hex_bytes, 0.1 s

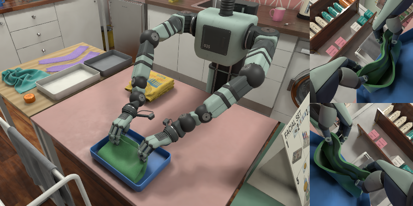R -142 673 657, -26 82 -52, -36 -58 -73, 7, tips 13 32 103, 17 52 105, 3 52 105, -11 48 102. L -42 667 580, -50 81 -30, 69 58 44, 4, tips 14 -34 103, 18 -51 105, 3 -51 105, -11 -45 102. Base. Camera 1534, 0 59 81, 100 0 0

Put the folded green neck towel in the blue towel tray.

8067F5803814804808FFF800800800800800800800800800800800800808804804800800800FFF800800800800800800800800800800800800800800800
